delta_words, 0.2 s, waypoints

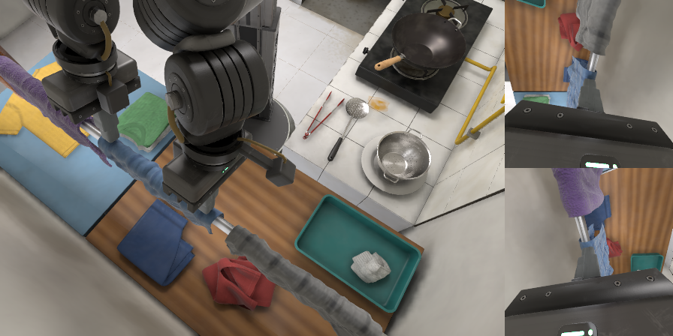R -233 425 236, -18 95 -25, 56 31 77, 0. L -71 424 118, -18 95 -26, -55 -31 -77, 0. Base. Camera 1751, -1 93 38, 100 1 0

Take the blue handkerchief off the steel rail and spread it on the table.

R right 1 tipaway 0 open 4 L right 0 tipaway 0 open 1
